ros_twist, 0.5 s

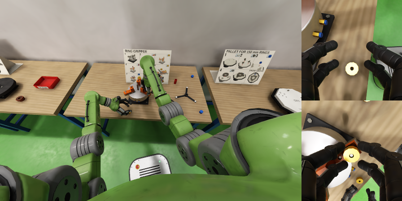R 588 -100 141, 0 -1 -100, -96 -27 0, 19, tips 18 -18 146, 18 17 147, -18 18 146, -18 -15 146. L 509 70 72, -6 -75 -66, -100 8 0, 46, tips 18 31 147, 18 -31 147, -18 -31 147, -18 31 147. Base. Camera 103 -16 744, 55 -11 -83, -21 -98 0

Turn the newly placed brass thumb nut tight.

right_twist: {linear: {x: -0.001, y: 0.001, z: -0.008}, angular: {x: 0.00, y: 0.01, z: 0.74}}
right_gripper: {position: 0.000}
right_thumb: {thumb_x: 0.000, thumb_y: 0.018, thumb_z: -0.004}
right_index: {index_x: 0.000, index_y: -0.028, index_z: -0.008}
right_middle: {middle_x: 0.000, middle_y: -0.025, middle_z: -0.005}
right_ring: {ring_x: 0.000, ring_y: 0.027, ring_z: -0.007}
left_twist: {linear: {x: 0.000, y: 0.001, z: 0.000}, angular: {x: 0.00, y: 0.00, z: 0.00}}
left_gripper: {position: 0.046}
left_thumb: {thumb_x: 0.000, thumb_y: 0.000, thumb_z: 0.000}
left_index: {index_x: 0.000, index_y: 0.000, index_z: 0.000}
left_middle: {middle_x: 0.000, middle_y: 0.000, middle_z: 0.000}
left_ring: {ring_x: 0.000, ring_y: 0.000, ring_z: 0.000}
cmd_vel: {linear: {x: 0.000, y: 0.000}, angular: {z: 0.000}}
